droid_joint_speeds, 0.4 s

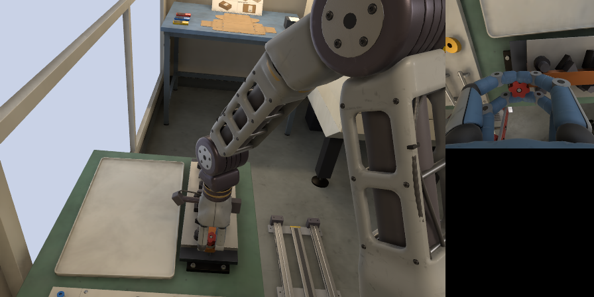R joints 56 22 128 0 30 37, 531 -348 887, 1 0 -100, -5 -100 0, 0, tips 19 -9 130, 18 1 130, -18 8 130, -18 -1 130. Torso joints 385. Base. Camera 577 201 1518, -7 -83 -56, -99 2 10

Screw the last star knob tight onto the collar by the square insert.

[0.00, 0.00, -0.01, 0.01, 0.01, -0.13, 0.76, 0.000, -0.071, 0.028, 0.000, 0.095, 0.034, 0.000, 0.091, 0.035, 0.000, -0.096, 0.036, 0.000, 0.000, 0.000, 0.000]
